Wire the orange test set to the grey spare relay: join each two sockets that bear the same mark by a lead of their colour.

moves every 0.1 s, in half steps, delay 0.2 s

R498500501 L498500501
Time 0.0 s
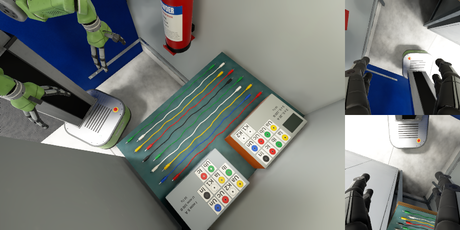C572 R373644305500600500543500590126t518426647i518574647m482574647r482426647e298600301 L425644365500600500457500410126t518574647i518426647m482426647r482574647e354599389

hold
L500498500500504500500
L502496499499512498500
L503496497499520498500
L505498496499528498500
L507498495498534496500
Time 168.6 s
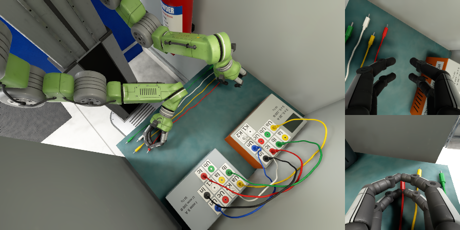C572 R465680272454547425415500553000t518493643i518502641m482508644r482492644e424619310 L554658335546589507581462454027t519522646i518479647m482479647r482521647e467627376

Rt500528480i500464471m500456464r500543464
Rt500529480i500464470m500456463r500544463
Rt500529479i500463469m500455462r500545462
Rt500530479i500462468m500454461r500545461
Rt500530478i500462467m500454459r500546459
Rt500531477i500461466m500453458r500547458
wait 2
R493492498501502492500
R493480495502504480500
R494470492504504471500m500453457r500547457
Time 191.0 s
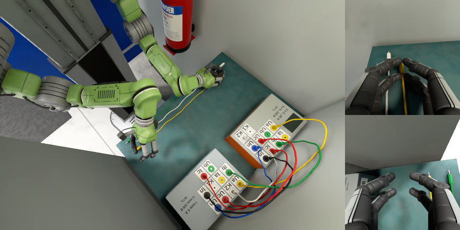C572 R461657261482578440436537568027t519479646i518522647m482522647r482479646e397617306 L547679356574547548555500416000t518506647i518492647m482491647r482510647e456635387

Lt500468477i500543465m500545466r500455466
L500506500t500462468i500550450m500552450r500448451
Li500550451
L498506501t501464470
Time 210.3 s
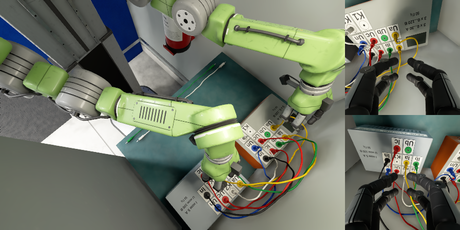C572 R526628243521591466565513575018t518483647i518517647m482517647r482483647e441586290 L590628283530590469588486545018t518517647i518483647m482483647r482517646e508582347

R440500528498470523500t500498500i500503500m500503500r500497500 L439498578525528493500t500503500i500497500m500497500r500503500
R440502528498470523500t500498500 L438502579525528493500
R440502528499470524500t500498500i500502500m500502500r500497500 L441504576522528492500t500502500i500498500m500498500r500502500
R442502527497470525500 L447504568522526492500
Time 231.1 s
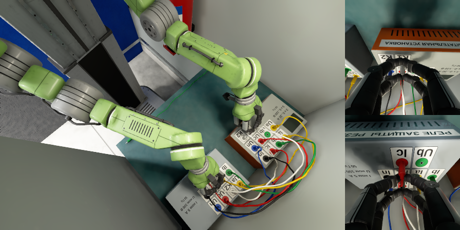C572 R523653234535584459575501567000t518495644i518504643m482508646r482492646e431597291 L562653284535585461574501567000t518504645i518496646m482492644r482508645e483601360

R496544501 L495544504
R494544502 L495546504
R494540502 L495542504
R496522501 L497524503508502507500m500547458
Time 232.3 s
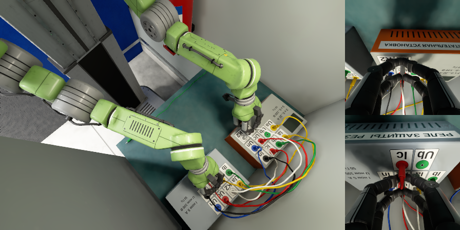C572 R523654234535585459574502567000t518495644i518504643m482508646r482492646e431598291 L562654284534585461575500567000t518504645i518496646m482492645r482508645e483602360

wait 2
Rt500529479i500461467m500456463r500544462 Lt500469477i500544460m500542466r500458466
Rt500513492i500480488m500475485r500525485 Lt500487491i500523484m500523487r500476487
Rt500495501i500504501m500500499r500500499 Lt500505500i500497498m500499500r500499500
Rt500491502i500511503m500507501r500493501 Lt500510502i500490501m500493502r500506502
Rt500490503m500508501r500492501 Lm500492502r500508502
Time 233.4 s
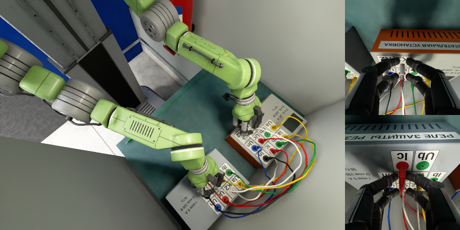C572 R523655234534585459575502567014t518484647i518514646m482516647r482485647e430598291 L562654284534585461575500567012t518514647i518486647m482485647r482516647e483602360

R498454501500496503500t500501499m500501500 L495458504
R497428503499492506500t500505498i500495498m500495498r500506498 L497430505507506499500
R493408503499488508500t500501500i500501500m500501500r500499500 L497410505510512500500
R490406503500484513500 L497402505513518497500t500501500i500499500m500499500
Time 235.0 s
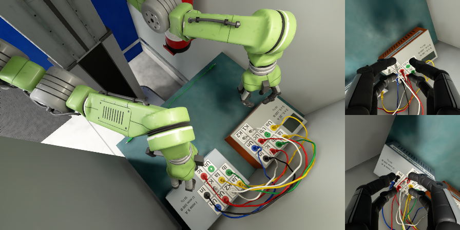C572 R501629245514594468520529594024t519480647i518520647m482520647r482480647e424589294 L561629303529594484596472507025t518520646i518480647m482480647r482520647e486592360

R446512528493474526500t500499500 L493508539516520492500
R447516527492474525500 L492510540516520492500
R447524527492474525500 L492512540518518491500
R447530527490476526500 L490516542518518491500
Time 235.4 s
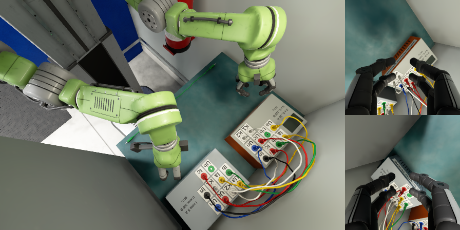C572 R489631250504593464495536593027t519478647i518522647m482522647r482478647e417590298 L561630312533594491593466488027t518522646i518478647m482479647r482522647e483594363

R446536528489478527500 L488518543516518492500
R444542530489478527500 L487522544518518491500
R446546531490478529500 L485526545518516491500
R446550531490480529500 L484530547518516491500
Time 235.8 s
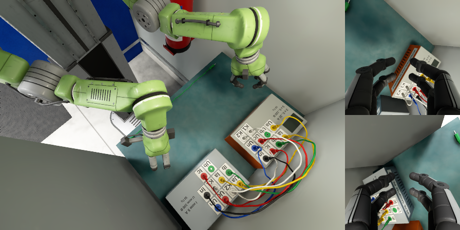C572 R478637256493590457471540587028t519478647i518522647m482522647r482478647e409593303 L559634321538592498588463470027t518522646i518478647m482479647r482522647e478598367

R445552534490480529500 L483532549518516491500
R445554534488482530500 L483534549520516489500
R445554534488484530500 L482538551520514489500
R447552536490486532500 L480540552520514489500
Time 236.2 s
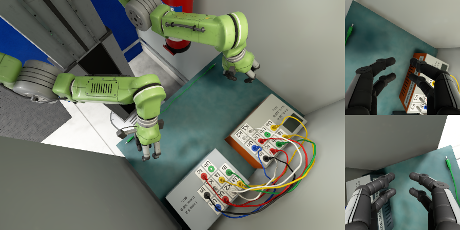C572 R466648263482583448450538578028t519478647i518522647m482522647r482478647e401597306 L556640331545589505581462455028t518522646i518478647m482478647r482522647e470603373

R449550539491488533500 L480542555520514489500
R450546540489490534500 L480544552518512491500
R453544543492492535500 L479542548518510491500
R454544542493494536500 L482536541514508491500
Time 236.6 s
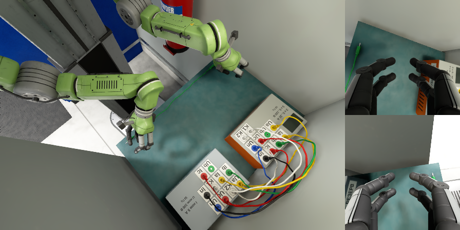C572 R454659270469573439434530569028t519478647i518522647m482522647r482478647e398599307 L553649343553584513572464441028t518522646i518478647m482478647r482522647e461607381

R459544541493496536500 L487528531511506494500
R467540535495496535500 L492516519507502497500
R474536529498498535500 L496508508
R482526519498498530500
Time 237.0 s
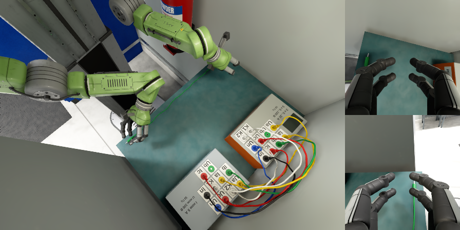C572 R445668279455558433425516564028t519478647i518522647m482522647r482478647e403600308 L550656351558580518567466434028t518522646i518478647m482478647r482522647e453608386

R489518512499498521500
R492510506500500513500
Re513496503
L496498501
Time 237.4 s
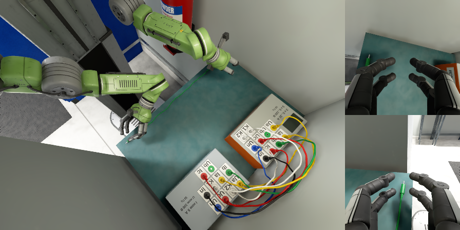C572 R441673282445547431422501563028t519478647i518522647m482522647r482478647e412601311 L550657351558579518567466434028t518522646i518478647m482478647r482522647e453608387

hold
hold
hold
R502510493500504500500t500504500i500496500m500496500r500504500
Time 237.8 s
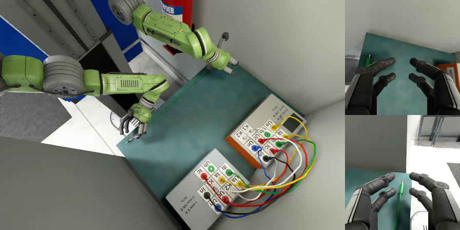C572 R441673283445546431422500563028t519478647i518522647m482522647r482478647e414600311 L550657351558579518567466434028t518522646i518478647m482478647r482522647e452608387

R503522485502508499500t500505500i500495500m500495500r500505500
R503528487t500505500i500495500m500495500r500505500
R499526496t500504500i500495500m500495500r500505500
R500518500500500500500t500509496i500487495m500487495r500513495
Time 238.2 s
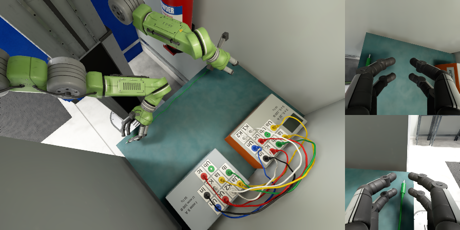C572 R442676281442547433425500566020t519482647i518518647m482518647r482481647e416602311 L550657351558579518567466434028t518522646i518478647m482478647r482522647e452608387

R498512501t500502500i500498500m500498500r500502500
R497508500
R497506500t500498502i500502502
Rt500504501i500497501
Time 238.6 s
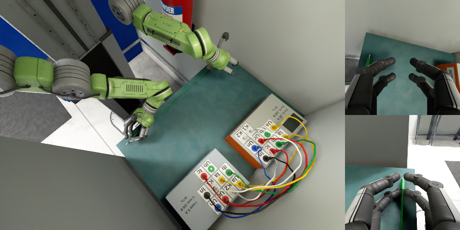C572 R442680281442547433425500566007t519488645i518511645m482511645r482489644e418604311 L550657351558580518567466434028t518522646i518478647m482478647r482522647e452608387

R496504501t500505500
Rt500505500i500495500
Rt500506500i500495500
Rt500505500i500495500
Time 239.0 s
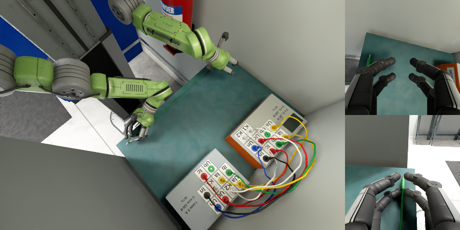C572 R442680281442547433425500566004t519490647i518510647m482511645r482489645e418604311 L550657352558579518567466434028t518522646i518478647m482478647r482522647e452608387

Rt500505498i500493497m500496499r500504499
Rt500517490i500474485m500477489r500524489
Rt500513493i500481490m500483493r500518493
Rt500505498i500492497m500495499r500506499
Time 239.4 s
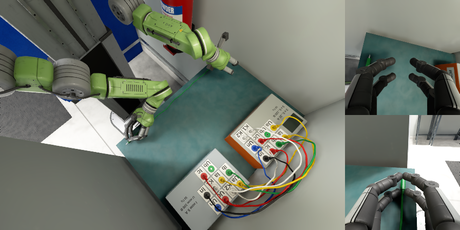C572 R442680281442547433425500566000t519494647i518506647m482510645r482489645e418604311 L550657352558579518567466434028t518522646i518478647m482478647r482522647e452608387

Rt500518490i500473484m500476487r500524487
Rt500531477i500457464m500459469r500541469
Rt500538469i500451451m500452457r500548457
Rr500548457
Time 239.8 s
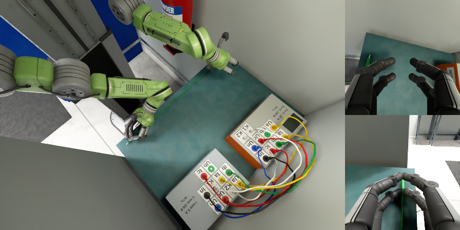C572 R442680281442547433425500566000t519495646i518505646m482508645r482492645e418604311 L550657351558579518567466434028t518522646i518478647m482478647r482522647e452608387

Ri500451452
R496502498502500499500t499536471
R496492498501502492500
R496480498500502482500
R497470497503502472500r500547456
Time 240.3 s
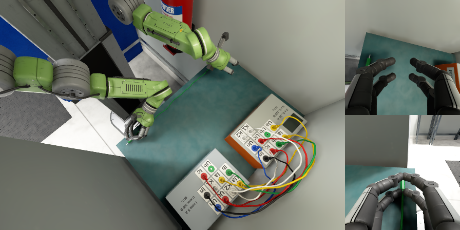C572 R442680281442548434425501566000t518497645i518505646m482508645r482492645e418604311 L550657352558580518567466434028t518522646i518478647m482478647r482522647e452608387

R500464497504502466500 L497498500
R502464496504504463500t501536471
R506466495505506465500
R508468494506506467500
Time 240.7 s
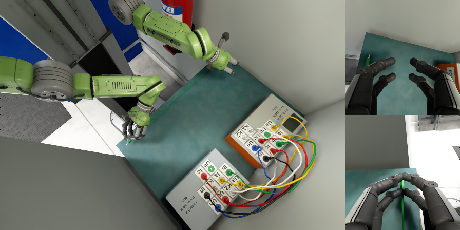C572 R443674280453561436428515567000t518497645i518505646m482508645r482492645e406601308 L550657351558580518567466434028t518522646i518478647m482478647r482522647e452608387

R511470494509508467500t499536471 L497502503503502497500
R512472493509510467500 L490506510511506494500
R515474493509512467500 L484512518516508492500
R515476493510514468500 L481514521520508489500
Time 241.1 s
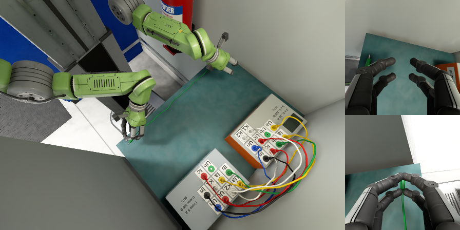C572 R445667279467575442437528572000t519497645i518505646m482508645r482492645e394598306 L549657352559578519566467433028t518522646i518478647m482478647r482522647e452608387

R516476495510516471500 L481516521522508490500
R518478493510518471500e477506503 L482518519521506491500e493502511
R521480494510518471500e478514505 L482520519519504492500
R521484494510520471500 L482518519519504492500
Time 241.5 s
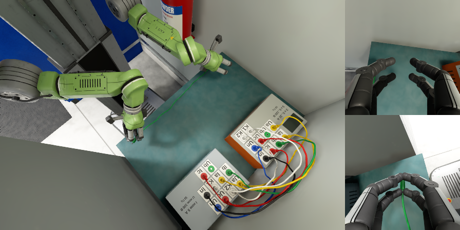C572 R449662278480585451453535581000t518497645i518505646m482508645r482492645e387596306 L546660356566571527560473424028t518522646i518478647m482478647r482522647e449608391

R522484492511522473500 L482518519519504492500
R521486494510522474500 L482520519521504494500
R520490496508520478500 L484524521523502494500
R513494497504512486500 L479530525528502493500
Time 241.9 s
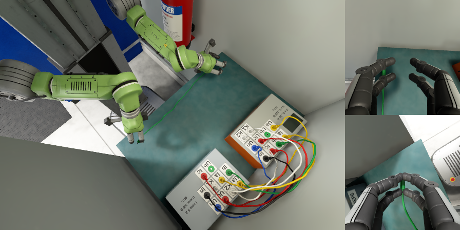C572 R454659276491592461474536590000t518497645i518505646m482508645r482492645e383597307 L542664361570562534556481419028t518522646i518478647m482478647r482522647e448610395

L476536527529502492500
L479532525526502494500
R498500501500500500500 L485522517520502496500
L492512509
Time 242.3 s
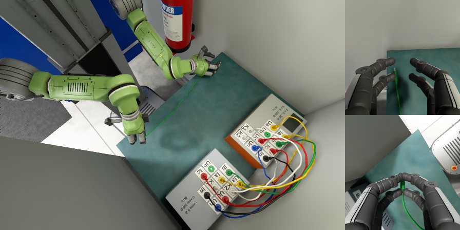C572 R457658276497593464484535592000t518497645i518505646m482508645r482492645e383597308 L538670366574551544554495416028t518522646i518478647m482478647r482522647e449611396

L497504503
L498500501500500500500
hold
L498502501t500497500i500503500m500503500r500497500
L500512500500496500500t500495500i500505500m500505500r500495500
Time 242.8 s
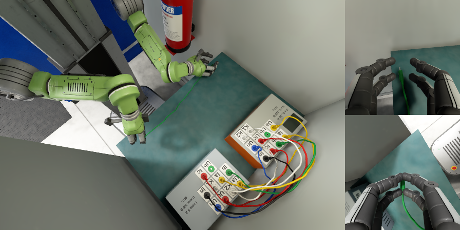C572 R457658276497593464484535592000t518497645i518505646m482508645r482492645e383597308 L537672368575547547553500415028t518522646i518478647m482478647r482522647e450612396

L499522498500492500500i500505500r500495500
L499528498t500495500i500505500m500505500r500495500
L500528500t500496499i500507498m500507498r500493498
L498522501500498500500t500486494i500520491m500520491r500480491
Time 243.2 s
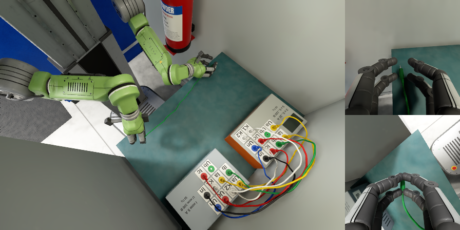C572 R457658276497593464484535592000t518497645i518505646m482508645r482492645e383597308 L536676368573547550556500417019t518517646i518482647m482483647r482517647e451613395

R498500501 L498514501t500497499i500505498m500505498r500495498
L500506500t500493498i500509497m500509497r500490497
L498506501t500504503i500494504m500493503r500507503
Lt500500503i500497504m500494503r500506503
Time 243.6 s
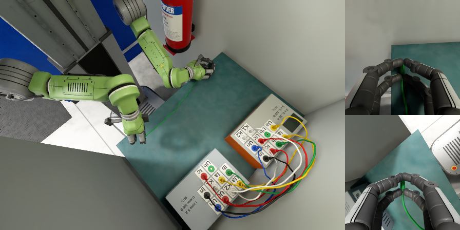C572 R457658276497593464484535592000t518497645i518505646m482508645r482492645e383597308 L537680368573546551557500418000t518509644i518494643m482491644r482509644e453614392

Lt500500502i500498503
L501504502t500497501i500502502
Lt500495500i500504500
Lt500497500i500503500m500497501r500503501
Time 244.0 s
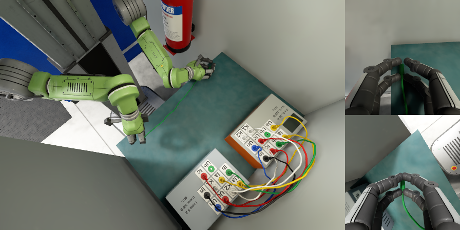C572 R456658276497593464484535592000t518497645i518505646m482508645r482492645e382597308 L536680368573546550557500418002t518509647i518491646m482489645r482511645e453614392

Lt500490495i500515492m500513495r500487495
Lt500476485i500534477m500532481r500468481
Lt500472480i500540469m500539474r500461474
Lt500471480i500540468m500538473r500462472
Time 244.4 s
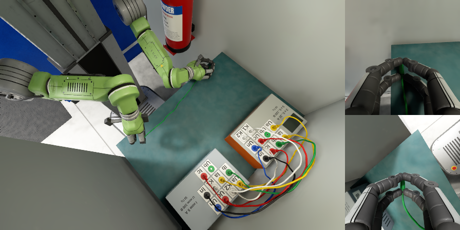C572 R456658276497593464484535592000t518497645i518505646m482508645r482492645e382597308 L536680368573546550557500418000t518505646i518494646m482491644r482509645e453615392

Lt500464471i500548453m500547458r500453458
hold
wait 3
R503490500 L504484499491500502500
R506478498500502497500e503502500 L512460493481500505500
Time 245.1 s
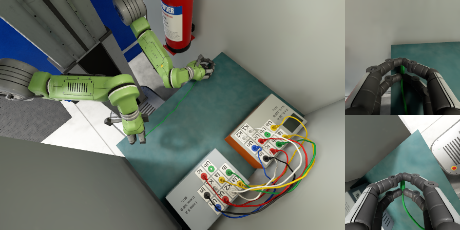C572 R456658276497593464484535592000t518497645i518505646m482508645r482492645e382597308 L537680368573546550557500418000t518503645i518495645m482491644r482507644e453615392

R512468496501502494500e506510501 L526434481475500505500
R516464492502504493500e513514500 L536420471474500506500r500453457
R523462487502506493500e520512499 L542416463474498506500
R529464484501506492500 L547418459477498506500
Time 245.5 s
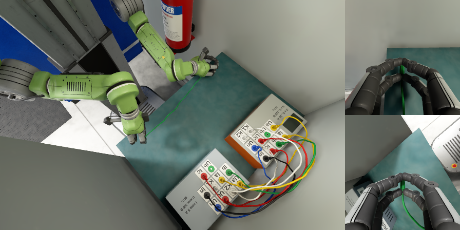C572 R459653275499593464486535593000t518497645i518505646m482508645r482492645e383598308 L540670365571555543557490419000t518503645i518495645m482491645r482507645e450612394

R531468485501508492500 L549424455478498505500
R533468484502508490500 L551426451478498505500
R535466482502508490500 L551430451476496509500
R537468483503510487500 L549432450475494510500
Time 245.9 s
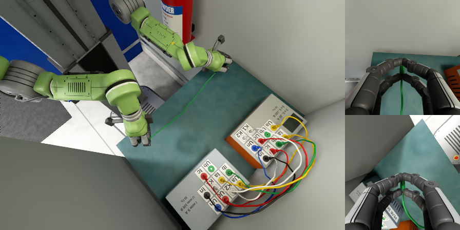C572 R465646272502594466493534594000t518497645i518505646m482508645r482492645e388599308 L550654355568565534559479422000t518503645i518495645m482491645r482507645e452609389

R538468480503510487500 L544440449470492511500
R538470480501510489500 L538448449469492512500
R534474478502510490500 L529460450467490514500
R532478476502508490500 L523468453469488515500
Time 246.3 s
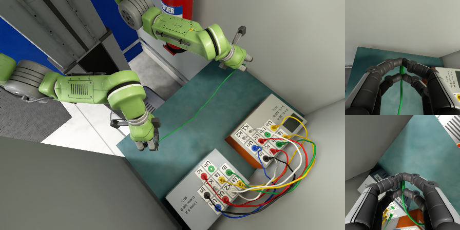C572 R473639268508594467502533595000t518497645i518505646m482508645r482492645e395598307 L560641344561576522565469430000t518503645i518495645m482491645r482507645e462607379

R531480475501508492500 L520474458469484515500
R530482476501508492500 L516476459470484514500
R528482477501508492500 L513478461471482516500
R527484476501508492500 L510480461471482516500
